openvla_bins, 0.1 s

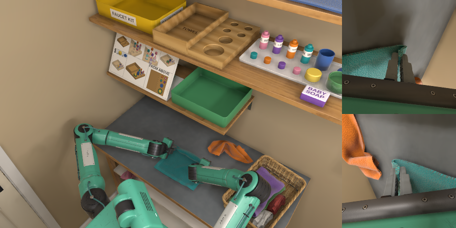R 201 293 1577, 39 5 92, -38 92 12, 5. L 17 198 1678, 50 8 86, 38 -91 -13, 6. Base. Camera 1362, -4 -70 -71

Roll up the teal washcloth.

129 128 127 128 128 128 0 128 127 129 128 128 128 15 128 128 128
